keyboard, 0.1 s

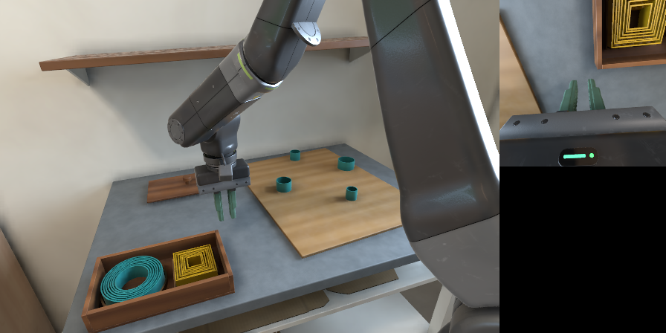R -73 367 537, 0 100 0, -96 0 -29, 17. Base. Camera 437, -2 42 91, 100 5 0

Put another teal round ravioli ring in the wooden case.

> d18 w16
